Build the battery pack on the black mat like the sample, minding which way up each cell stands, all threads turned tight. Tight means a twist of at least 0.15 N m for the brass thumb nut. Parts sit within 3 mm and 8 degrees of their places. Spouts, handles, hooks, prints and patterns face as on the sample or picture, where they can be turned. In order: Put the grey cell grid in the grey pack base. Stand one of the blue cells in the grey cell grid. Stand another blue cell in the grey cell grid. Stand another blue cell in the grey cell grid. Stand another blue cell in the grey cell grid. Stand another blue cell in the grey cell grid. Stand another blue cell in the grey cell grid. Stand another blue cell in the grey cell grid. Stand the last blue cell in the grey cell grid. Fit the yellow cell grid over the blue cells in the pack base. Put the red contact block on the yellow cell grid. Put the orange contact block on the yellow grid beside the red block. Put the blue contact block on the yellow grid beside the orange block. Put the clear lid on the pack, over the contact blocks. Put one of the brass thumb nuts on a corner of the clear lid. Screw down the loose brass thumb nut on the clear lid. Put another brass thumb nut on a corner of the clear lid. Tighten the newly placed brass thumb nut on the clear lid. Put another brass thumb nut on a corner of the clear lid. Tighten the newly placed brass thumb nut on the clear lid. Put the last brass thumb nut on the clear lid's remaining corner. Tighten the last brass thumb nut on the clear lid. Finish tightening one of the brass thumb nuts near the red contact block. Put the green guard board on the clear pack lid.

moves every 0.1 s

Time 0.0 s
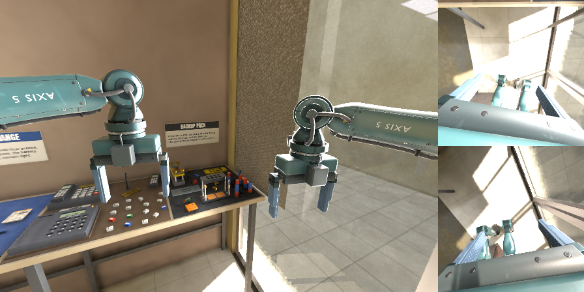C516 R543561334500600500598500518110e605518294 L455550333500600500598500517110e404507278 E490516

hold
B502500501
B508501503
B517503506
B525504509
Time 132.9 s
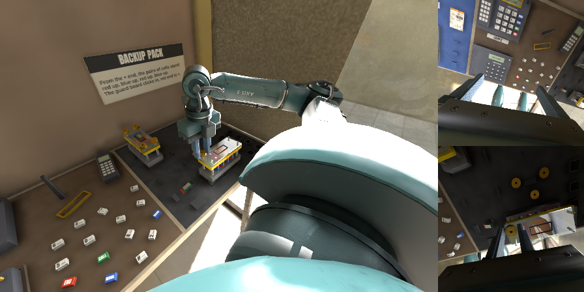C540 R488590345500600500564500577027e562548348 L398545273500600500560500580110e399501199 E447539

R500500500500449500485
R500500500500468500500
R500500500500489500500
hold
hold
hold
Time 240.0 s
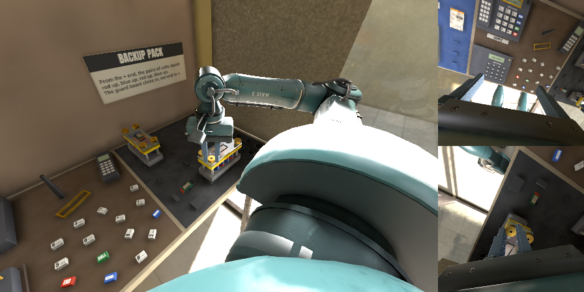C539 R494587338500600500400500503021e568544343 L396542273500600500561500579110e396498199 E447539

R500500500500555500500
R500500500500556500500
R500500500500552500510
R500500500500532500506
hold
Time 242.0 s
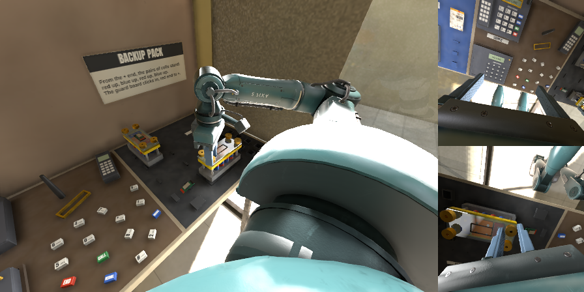C540 R496589339500600500484500401027e569547345 L398544273500600500560500580110e399501199 E447539

R500500500500445500500
R500500500500445500500
R500500500500445500500e501496501
R500500500500445500500
R500500500500445500500
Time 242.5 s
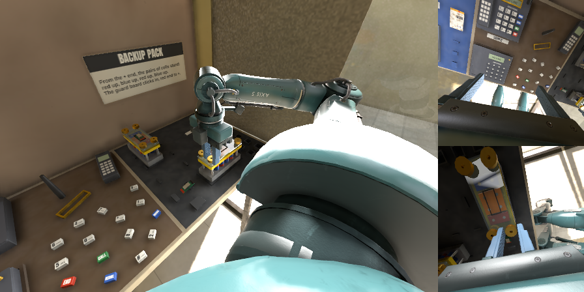C540 R495589339500600500571500430027e570546344 L398544273500600500560500580110e399501199 E447539

R500500500500445500500
R500500500500445500500
R500500500500444500500
R500500500500445500500
R500500500500445499500
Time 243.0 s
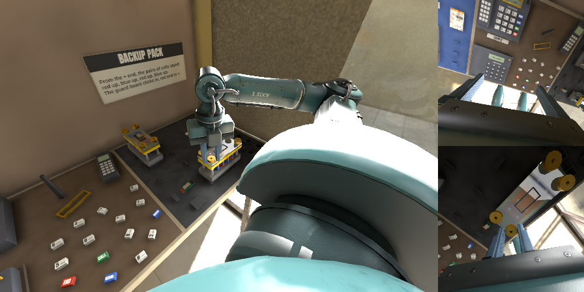C540 R495590338500600500593501538027e570546344 L398544273500600500560500580110e399501199 E447539

R500500500500445499500
R500500500500444500500
R500500500500448500485
R500500500500469500500
R500500500500489500500
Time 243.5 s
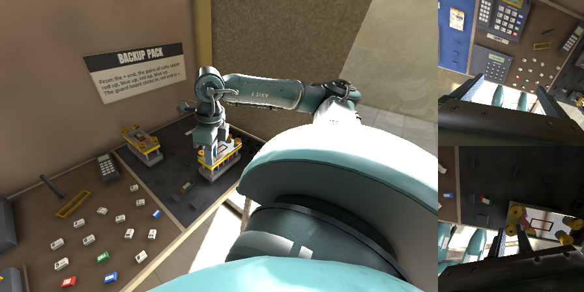C540 R495589339500600500527500596023e569547345 L398544273500600500560500580110e399501199 E447539

hold
hold
hold
R500500500500524500500
R500500500500547500500
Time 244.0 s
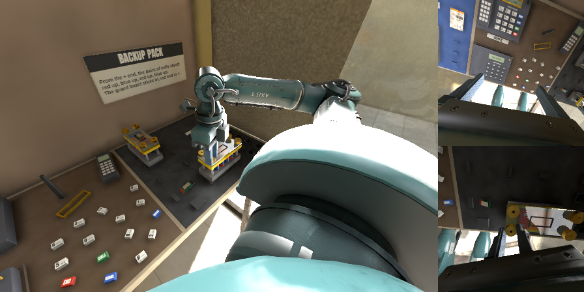C540 R496589338500600500540500592022e569547345 L398544273500600500560500580110e399501199 E447539

R500500500500554500500
R500500500500555500500
R500500500500556500500
R500500500500556500500
R500500500500555500500
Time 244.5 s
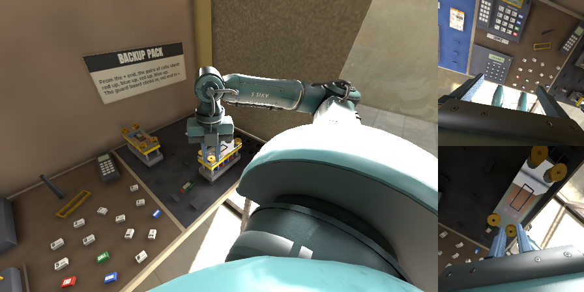C540 R495590338500600499600500501022e569547345 L398544273500600500560500580110e399501199 E447539

R500500500500555500500
R500500500500555500500
R500500500500555500500
R500500500500555500500
R500500500500555500500
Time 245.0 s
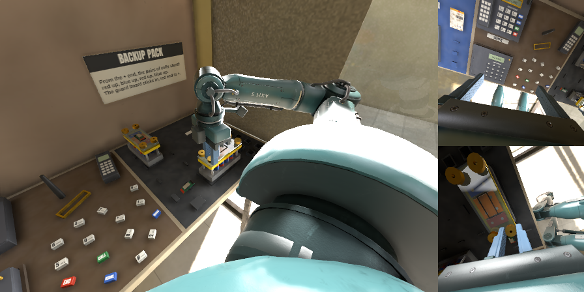C540 R495590338500600499550499413022e569547345 L398544273500600500560500580110e399501199 E447539

R500500500500556500500
R500500500500556500500
R500500500500555500500
R500500500500555500500
R500500500500555500500e501497501
